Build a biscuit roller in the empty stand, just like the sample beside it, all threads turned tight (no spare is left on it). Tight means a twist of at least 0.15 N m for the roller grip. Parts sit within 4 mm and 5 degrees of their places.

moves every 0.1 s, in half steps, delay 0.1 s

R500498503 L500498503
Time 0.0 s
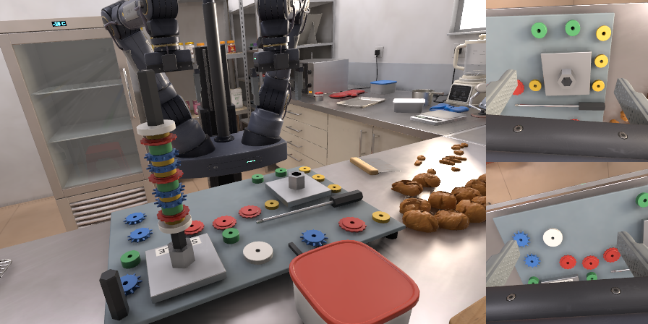C521 R451529442500600500597500525110e404469505 L518534451500600500597500525110e542470525

R500494503 L500494503
R500482503e501484499 L500482503e499484499
R500466503e501466499 L500466503e499466499
R500450503e501456499 L500452503e501456499
R500448503e501458499 L500448503e501458499
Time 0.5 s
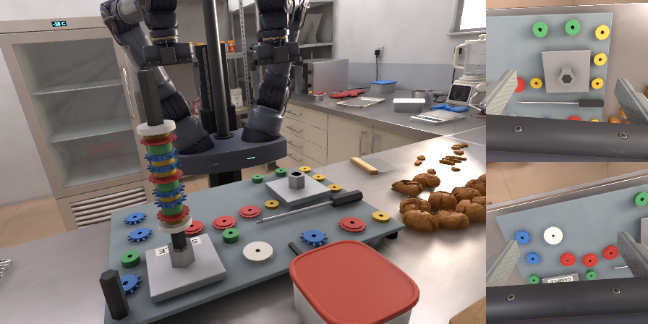C521 R450524443500600500597500525110e404466505 L518529451500600500597500525110e542466526

R501452501e501458499 L501450501e499458499
R500456500e500458497 L500454500e499458499
R499458501e500458497 L499460501e500458497
R499456501e500458500 L500458503e500458500
R500458503e500458500 L500458503e500458500
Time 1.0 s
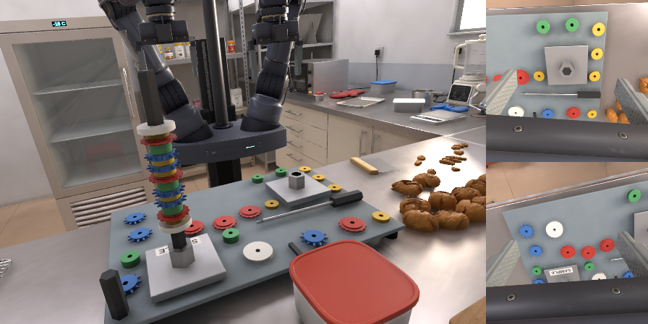C521 R450512442500600500597500525110e404455505 L518517451500600500597500525110e542455526

R500466503e500458500 L500464503e500458497
R500478503e500466500 L501480501e500468497
hold
L500500503
hold
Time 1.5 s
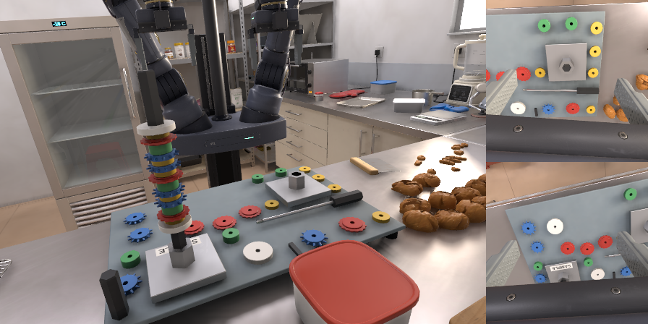C521 R450506443500600500597500525110e404446505 L518511451500600500597500525110e542446525

hold
hold
B503496503
B512487511
B523475521
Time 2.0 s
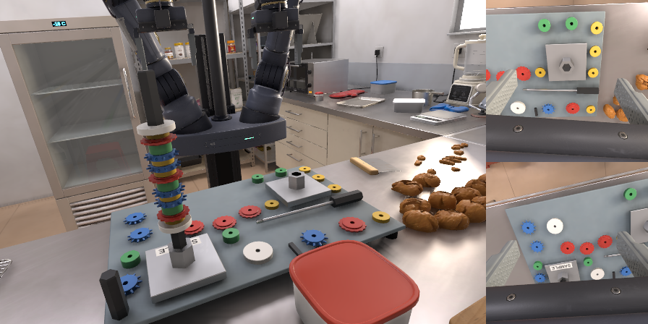C521 R451505442500600500597500525110e403446505 L518511451500600500597500525110e542447525

B531466528
B534462531
R499500501 B534463530
B527470524
B516482515
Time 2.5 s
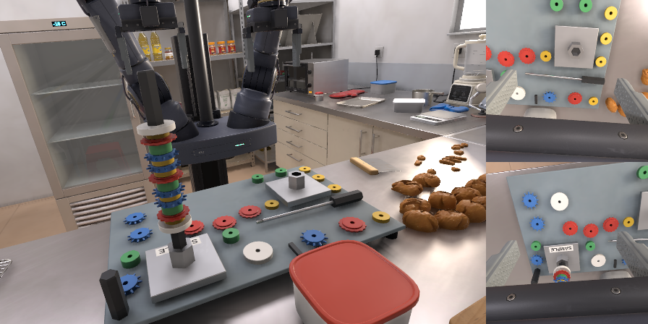C521 R448506416500600501593500536110e395446474 L515511433500600501593500536110e530447510

hold
hold
hold
hold
hold
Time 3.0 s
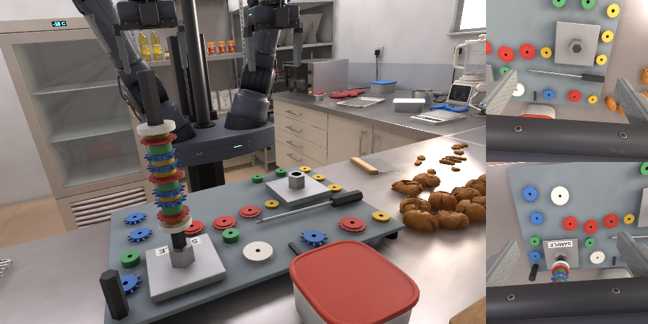C521 R449506416500600500593500537110e395446472 L515511433500600500593500537110e530447510

hold
hold
hold
hold
hold
L506504497497494500460
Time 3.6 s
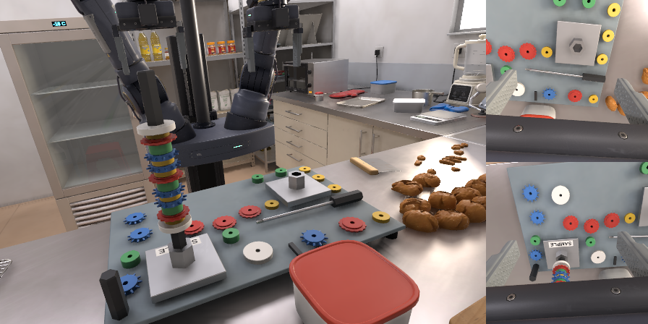C521 R449506416500600500593500537110e395446472 L515511433500600500593500537110e529447509

L513510490494488497460
L521518482492478494460
L525526475489472494460
L528534469487468493460
L530540467486466492466
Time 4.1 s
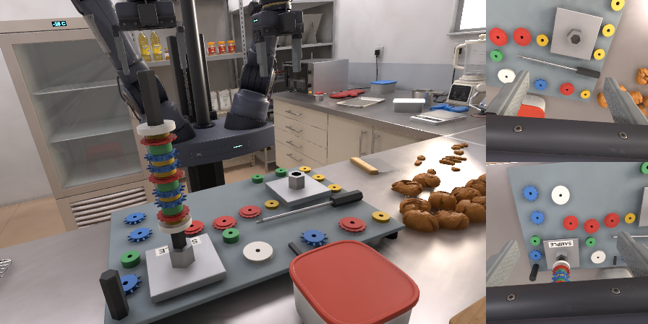C521 R449506416500600500593500537110e395446472 L520516428504600494585500552068e529447508

L530544467486466489500
L530546467487468490500
L530546465489468489500
L528546466489466489500
L528548466490466487500
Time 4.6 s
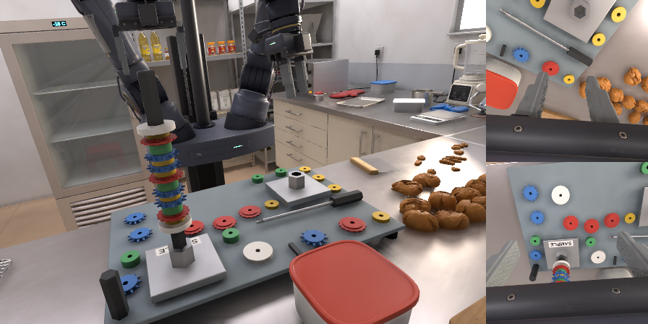C521 R449506416500600500593500537110e395446472 L528529418517598486565500576042e526449500

L530550467490468487500
L528550469492468486500
L530548470492466486500
L528550472493466484500
L528550475493466484500
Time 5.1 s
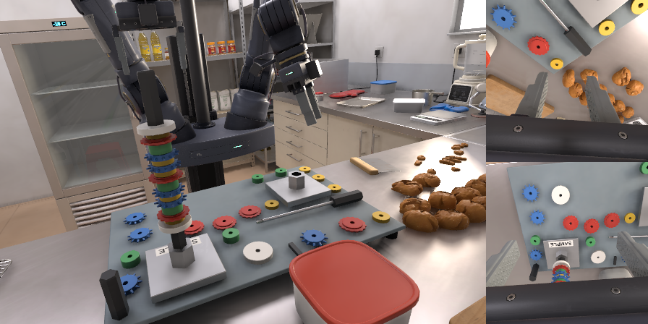C521 R449506416500600500593500537110e395446472 L535541410531594486541500591042e520453489

L525550477494468486500
L527550482496468484500
L527552487497466483500
L524550493499466484500
L521548501499468484500
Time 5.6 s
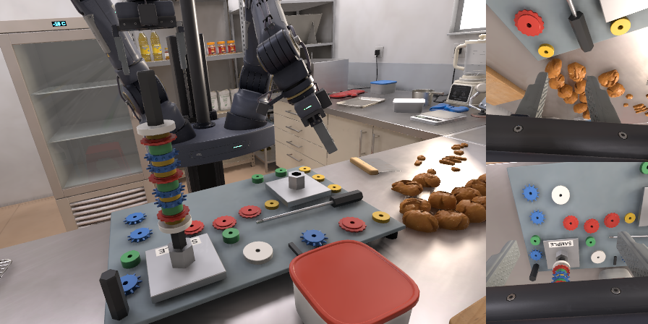C521 R449506416500600500593500537110e395446472 L542555404548588495511500599042e511463474

L521550507499468484500
L517550514501468484500
L517552520503466486500
L516552521503468486500
L514554520501474487500
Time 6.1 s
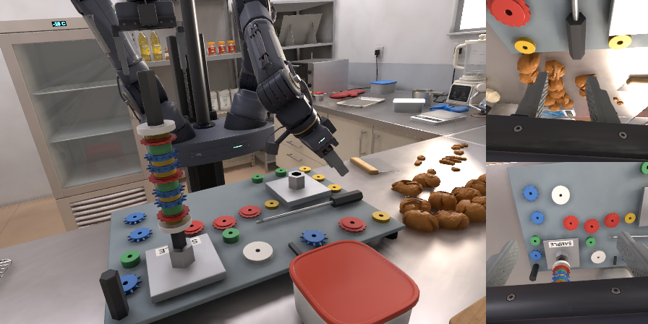C521 R449506416500600500593500537110e395446472 L547569405558580512480500598042e504477462

L507550513501486493500
L501542507
L500524503
hold
hold
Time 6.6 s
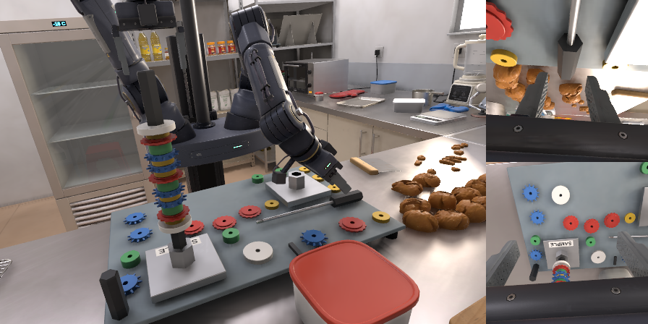C521 R449506416500600500593500537110e395446472 L549580408561576521468500595042e502487456

hold
hold
L500498503
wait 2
L501512504
L501526504500498500500
L501536504
L501536501
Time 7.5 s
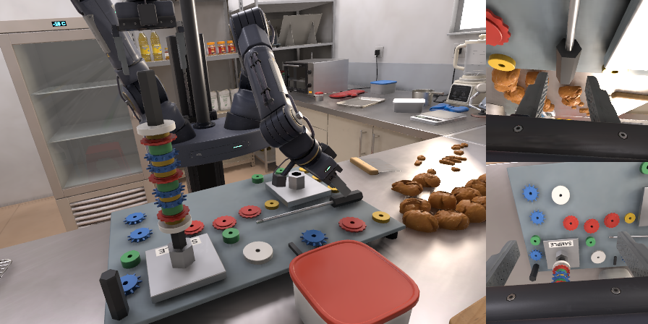C521 R449506416500600500593500537110e395446472 L549583408561576521468500595042e502488456

L500530503
L500522503
hold
hold
hold
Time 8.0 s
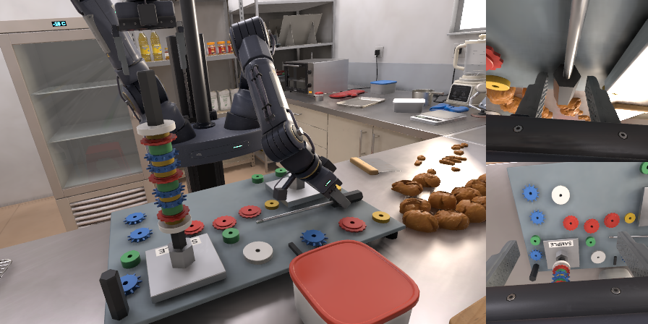C521 R449506416500600500593500537110e395446472 L549590408561576521468500595042e502493454

L501498501500500500476
hold
hold
hold
hold
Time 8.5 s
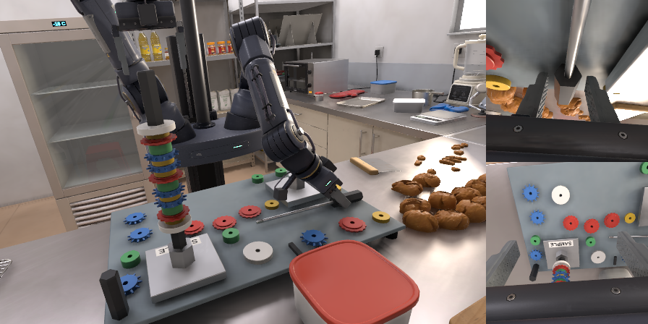C521 R449506416500600500593500537110e395446472 L549590408561576521468499595027e502493454

hold
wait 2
R500506500501502501462 L500488503
R500518494506506503500 L500470503
R499534484513512504500 L500446497497502506500
R499552476518520504500 L500428492494504514500
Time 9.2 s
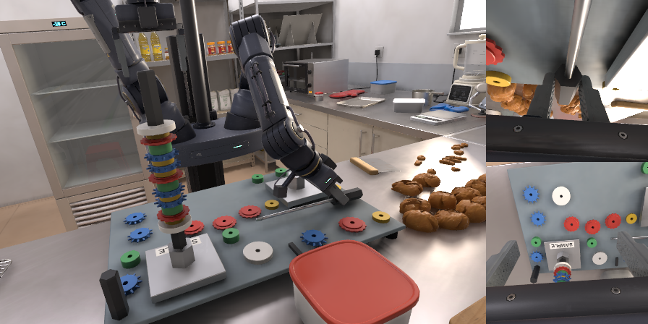C521 R449508415499600502594500535105e396446471 L549587408561576521468500595027e502491454

R497566475523524506500 L501422487492508523500e550432535
R494574480523524506500 L504426484490510530500
R490584490525526506500 L503426480490510535500
R487588501524526504500 L503430480492510537500
R484590510524526501500 L501432482493510535500
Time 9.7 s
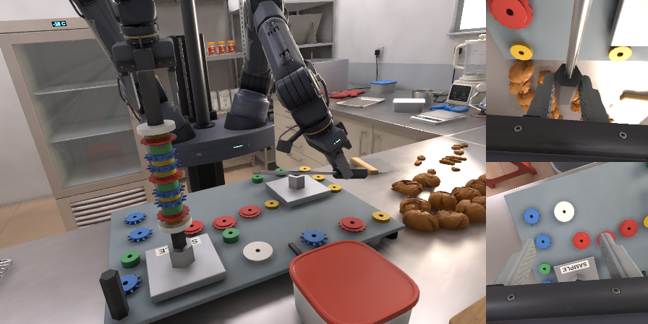C521 R447528409497597525599500512072e404452454 L550567403541591510476500597027e518473466

R483590517524526501500 L501436484493510535500
R482592518525526500500 L497442489492512537500
R484592518525526497500 L496448493494512537500
R490586518525526497500 L494456500494510537500
R496582516525526497500 L493462504494510537500
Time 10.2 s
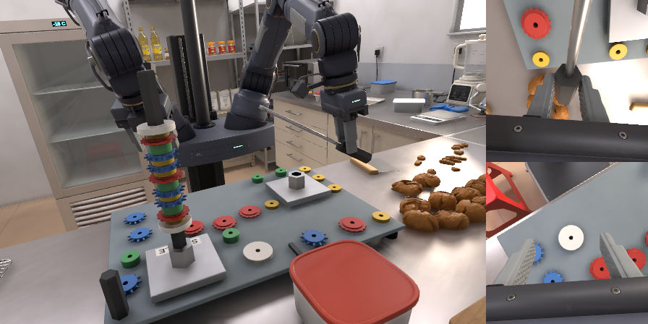C521 R443550412505589545600500491072e405458444 L549553400513599502485500599027e529469472

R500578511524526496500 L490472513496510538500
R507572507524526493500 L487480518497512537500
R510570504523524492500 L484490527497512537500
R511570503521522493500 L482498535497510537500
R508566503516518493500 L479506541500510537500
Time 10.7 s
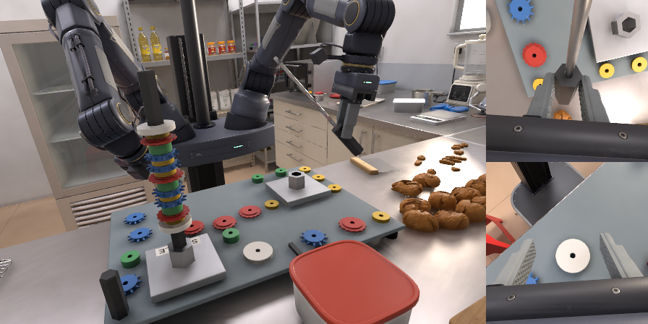C521 R444571414521576562595500468072e405472429 L546546403479598499495500600027e542469478

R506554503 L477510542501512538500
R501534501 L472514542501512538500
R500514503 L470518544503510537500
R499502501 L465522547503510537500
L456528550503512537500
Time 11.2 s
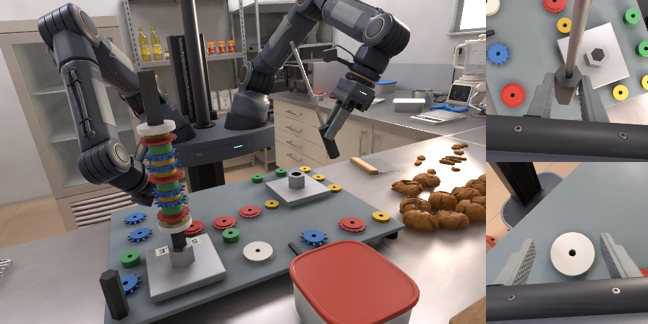C521 R445583415528571565592500460072e405482422 L540550413448585503505500600027e552472483

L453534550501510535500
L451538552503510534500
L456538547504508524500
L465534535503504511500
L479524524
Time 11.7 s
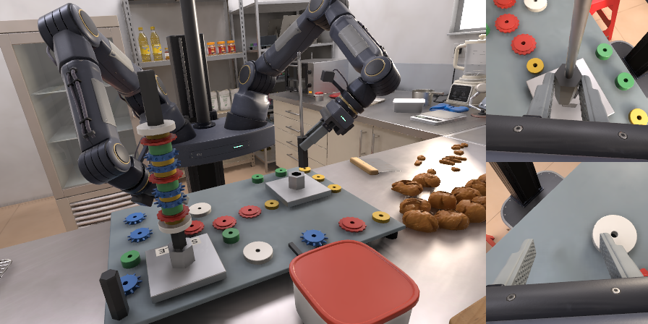C521 R445583415528571565592500460072e405482422 L528559426425565511514500599027e560478484

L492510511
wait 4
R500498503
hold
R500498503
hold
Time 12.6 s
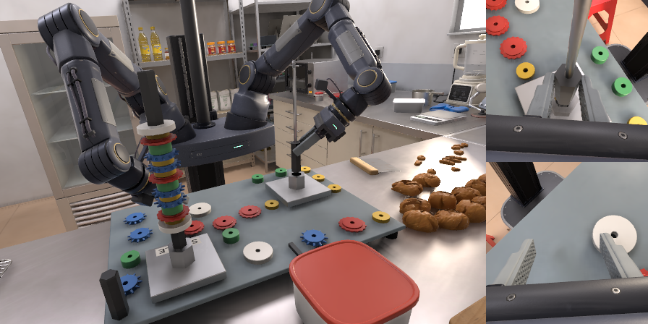C521 R445583415528571565592500460072e405482423 L525563429424565511515500599027e560478485

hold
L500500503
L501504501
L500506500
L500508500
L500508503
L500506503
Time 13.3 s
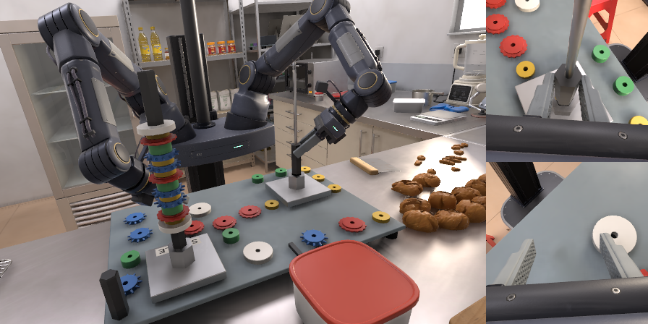C521 R445583415528571565592500460072e405482423 L525564428424565511515500599027e560479484

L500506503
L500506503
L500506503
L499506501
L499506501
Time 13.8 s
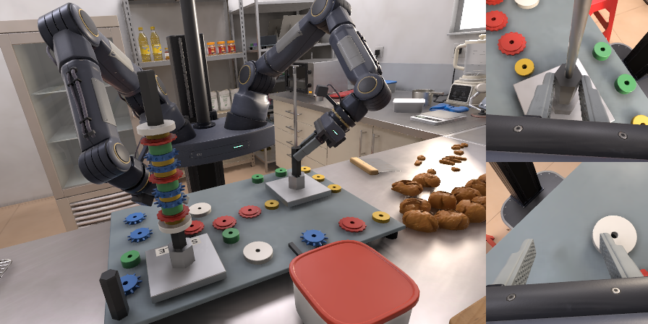C521 R445583415528571565592500460072e405482423 L525566429424564511515500599027e561480483

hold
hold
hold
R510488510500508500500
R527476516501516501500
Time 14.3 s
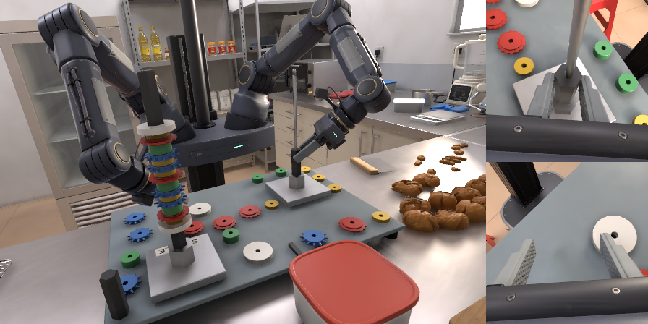C521 R445583415528571565592500460072e405482423 L525567429424565511515500599027e561481483

R551462508500524500500 L500498503
R565462494500528500500
R565484486500528500500
R555514487500522500500
R531532494500512500500
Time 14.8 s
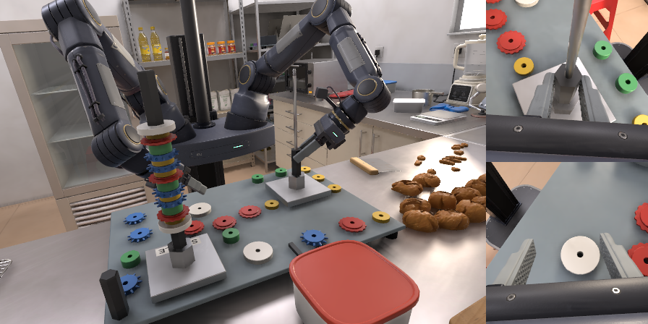C521 R461578414543571556579501439072e407478425 L525567429424565511515500599027e561481483

R510534499
R499522501
R499508501
hold
hold
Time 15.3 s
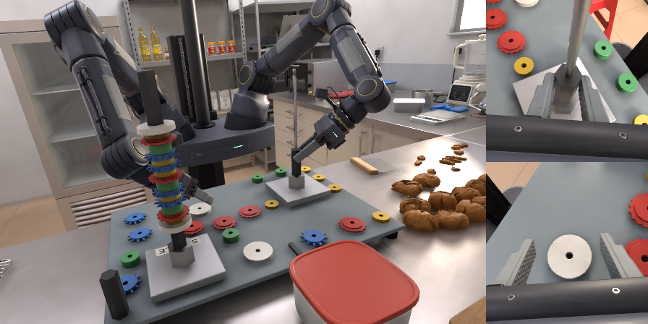C521 R462583414544571556578500438072e408481423 L525567429424565511515500599027e561481483

R499510501 L500504503
R499520501 L500512503
R499528501 L499520501
R499528501 L500522500
R499522501 L501520501
R499514501 L500514503
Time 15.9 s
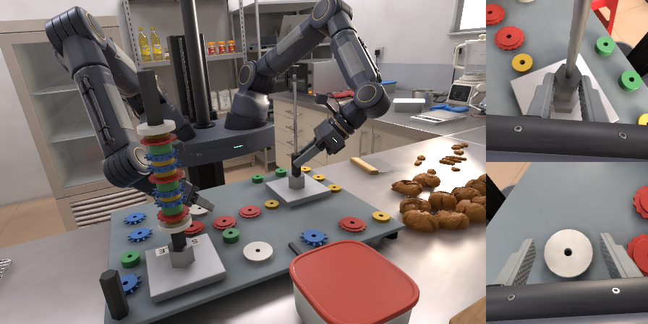C521 R462589414544571556578501438072e409485420 L525572428424564511515500599027e562484481

hold
R500502503 L499500501
R501498501499502499472 L499500501500500500517
hold
R499498501500500500500
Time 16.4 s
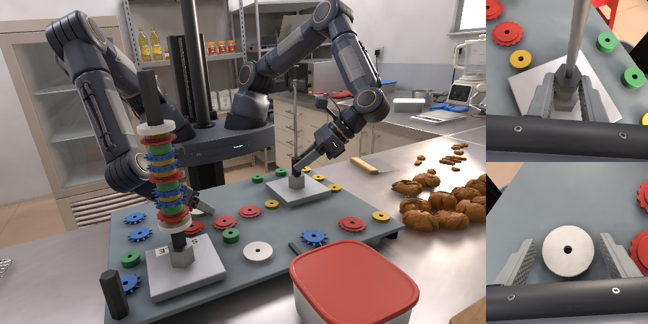C521 R462591414544571555578500438072e409486420 L525574429424564511515500599027e562484481

hold
hold
hold
R499496501 L503498503
R499482501 L517496500
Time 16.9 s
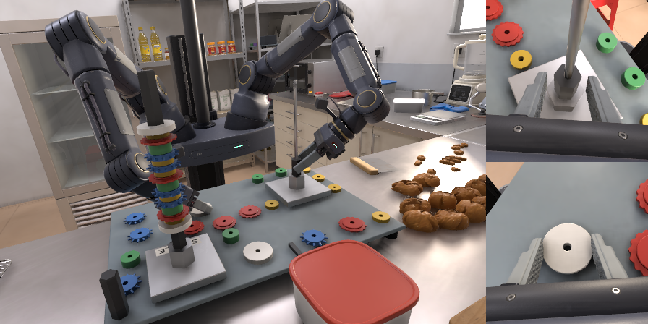C521 R462590414544571555578500438053e409486420 L525574429424564511515500599044e562484481

R500462503 L535494496
R507444507 L557490489500496500500
R513432513500502500500 L574488480500490500506
R524418521500504500500e492448537 L579486469499480499500
R533412530500506500500 L571486460500470497500
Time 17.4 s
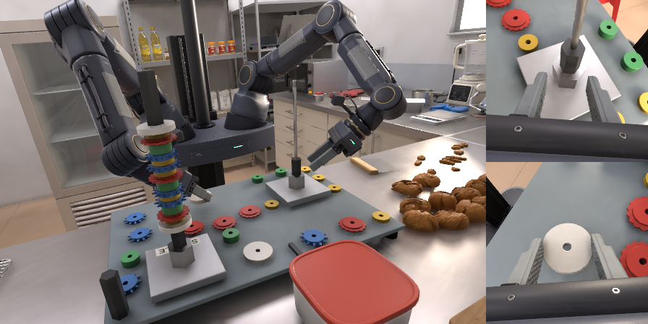C521 R464578415545571555577500437053e408475427 L539572425424564508510500600044e565488482

R540410534501508499500 L564484453500466494500
R544410533501510499500 L555486448499466496500
R548410528500510500500 L551486438500464497500
R552414524500508500500 L548488432501464496500
R555416521501508499500 L542490421500464494500
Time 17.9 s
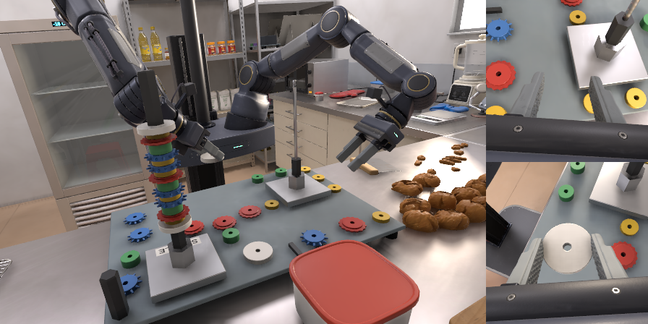C521 R476554423549571551572500431053e408461440 L555568410427567484478499598050e567492481

R558416518501510499500 L535498417499466496500
R559414517500510500500 L528512424500464497500
R562414517500510500500 L520530438501464496500
R564416513500510500500 L513550456501468496500
R565420511501512499500 L506560472500474497500
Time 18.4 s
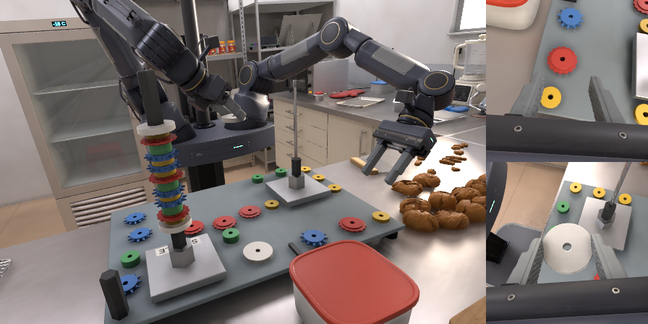C521 R492532427553571546566501425053e410454449 L564572391438570464449500586050e565499475

R569422513500512497500 L504558487500484497500
R574426511499512499500 L500542497
R579440508500514500500 L499522501
R585458506500514500500 L497506503500500500500
R581478504499512499500
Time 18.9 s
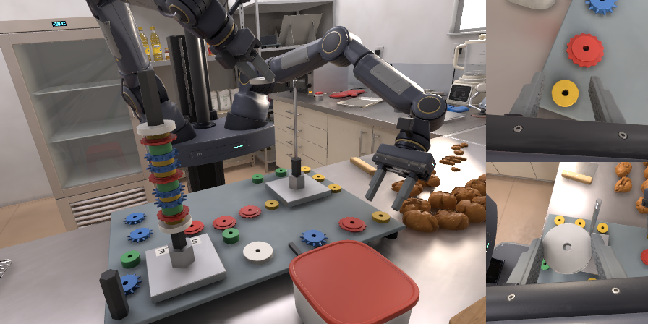C521 R510515429557571541558501418052e416452452 L564583388443571458441500581050e566503474

R566496501500508497500
R549512501
R533518501500502500500
R517512503
hold
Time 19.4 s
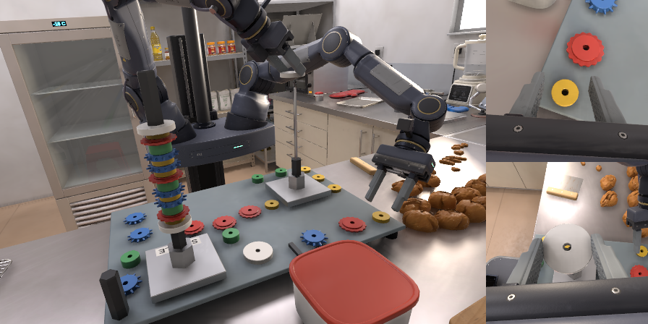C521 R527515429560571537552500415053e427455449 L564583388443571458441500581050e566503474

R496500501
hold
hold
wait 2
R496498501 L496498501
hold
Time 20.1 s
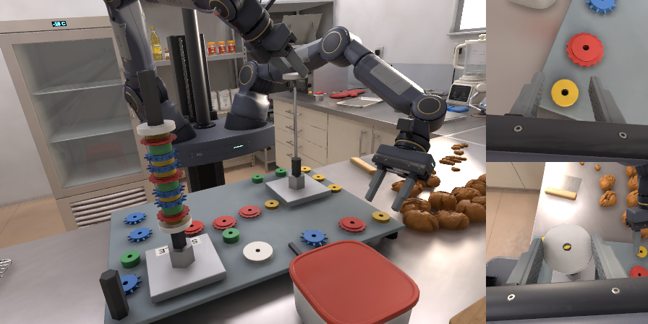C521 R527515429560571537552500415053e427455449 L564583388443571458441500581050e566503474

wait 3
R497500500
R497502500
R497504500
R496506501
R497508503
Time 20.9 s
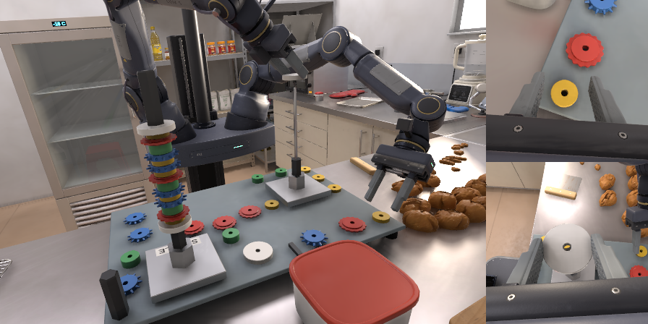C521 R527516429560571537552500415053e427455449 L564583388443571458441500581050e566503474

R499508501
R499508501
R497506500
R496502501
hold
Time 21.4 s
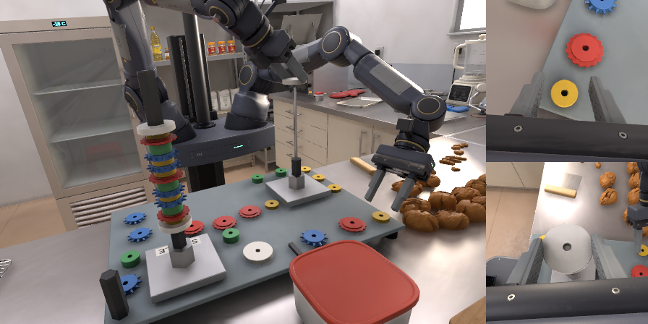C521 R527518429560571537552500415053e427456448 L564583388443571458441500581050e566503474

hold
hold
R499518501 L499502501
R499540501 L497508500
R499564501 L497512500
R493594501 L499514501
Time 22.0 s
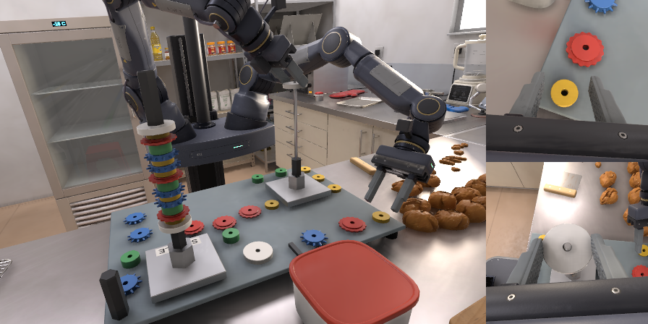C521 R527520429562569537552499415053e427456447 L564584388443571458441500581050e566504473

R493630501 L501516499
R506596503 L501516499
R496586504 L499510504
R494584503 L496510504
R496586501 L497508503
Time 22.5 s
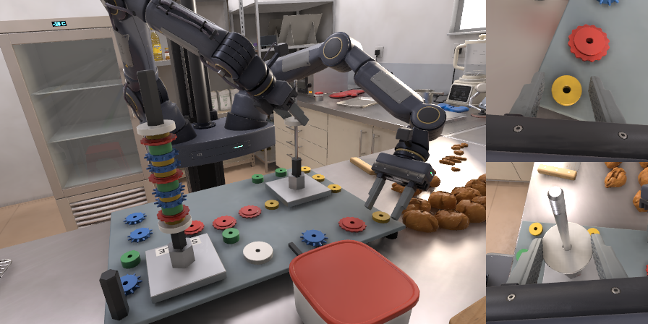C521 R527548429560571537552500415052e433465438 L564588388443571458441500581050e566507473

R497582500 L499508501
R499568501 L499506501
R499548501
R497522503 L499500501
R496508501
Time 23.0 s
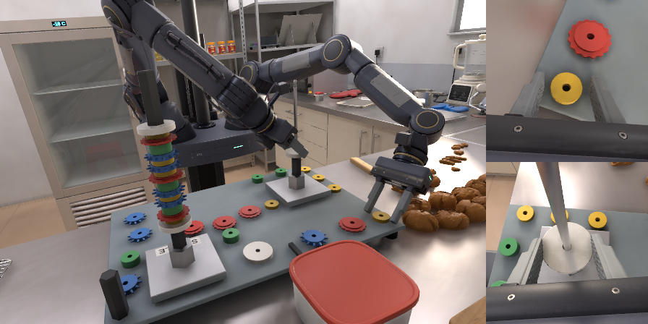C521 R527565429560571537552500415052e436473431 L564590388443571458441500581050e566508473

hold
R499498501500500500517 L497498503500500500476
hold
hold
hold
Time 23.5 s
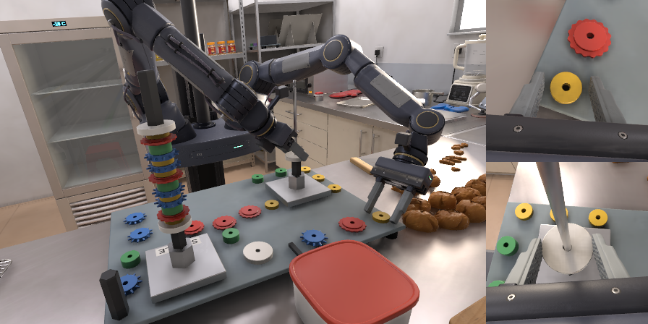C521 R527566429560571537552500415069e436473431 L564591388443571458441500581050e567508473

hold
hold
R496498499 L497494500
R482496490 L497480500
R463494480 L497460503
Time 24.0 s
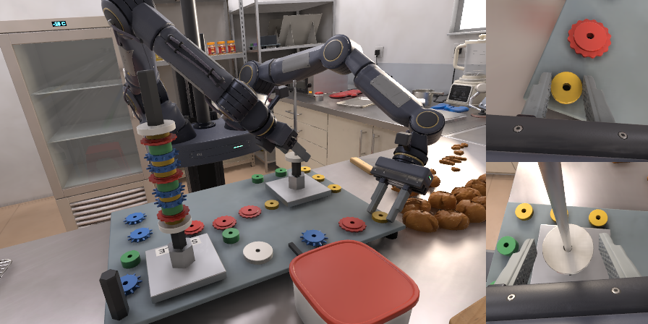C521 R527566429560571537552500415069e436473431 L564590388443571458441500581034e566508473

R439494468500502500500 L494442508
R421498458500506500500e439498487 L490430516
R411506451500512500500e431498487 L483418528500498500500
R407514449500518500500e432498492 L476408541
R407516452500520500500e435498497 L473404547
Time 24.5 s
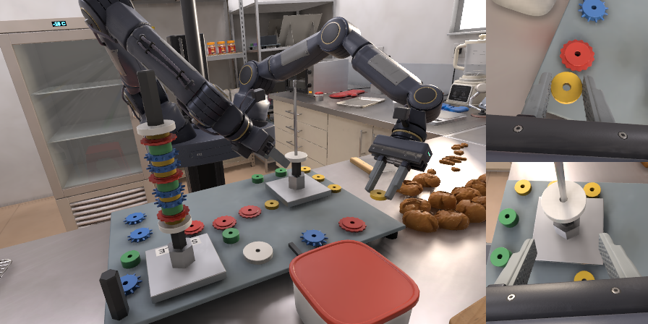C521 R511566420562571534548500412069e423472429 L562575391443571458440500580034e566495478

R405514451500520500500e438500500 L472404548500500500500
R407514449500520500500 L472406548500498500500
R405514448500520500500 L472404548
R408516451500520500500 L470406550
R407520452500522500500 L470408550501498501500
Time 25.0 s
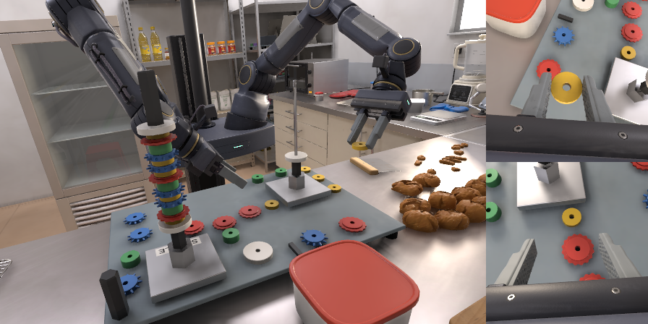C521 R486570406567571522531500405069e406471430 L555550403444571456439501579034e560471493

R405526453500522500500 L465406550
R412530458500520500500 L462408550500498500500
R432530469500516500500 L456412550500498500500
R455530480500510500500 L451416547500496500500
R479532490499506501500 L441420545500496500500
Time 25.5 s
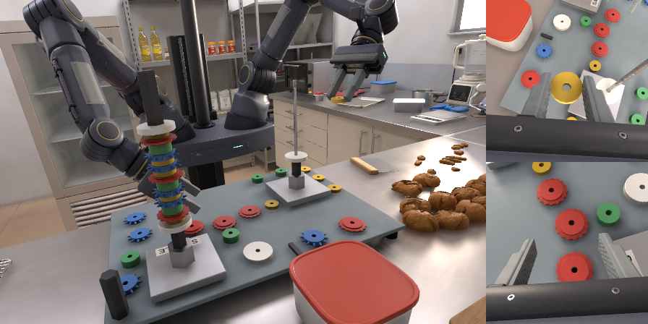C521 R462577394570570509513501401069e393476429 L545524417445571455437500577034e548453514

R494532497 L435432542501496501500
R500520503 L435458537501496501500
L438482528
L449504520499498501500
R501500501 L463516514
